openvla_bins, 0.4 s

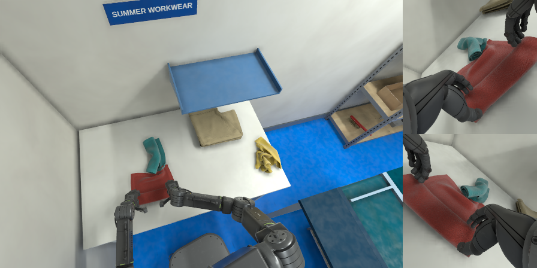R -174 313 1140, -13 56 82, -36 -80 48, 42, tips 13 12 105, 18 67 105, 3 67 106, -11 68 102, -23 68 92. L -334 351 1106, 1 52 85, 18 84 -52, 42, tips 13 -12 104, 18 -67 105, 3 -67 105, -11 -67 102, -23 -69 92. Base. Camera 1214, 6 -47 -88

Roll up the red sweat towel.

129 143 146 159 119 135 133 128 128 128 128 128 128 128 128 128 128 128 128 128 128 128 128 144 146 161 124 132 133 128 128 128 128 128 128 128 128 128 128 128 128 128 128 128 128 128 128
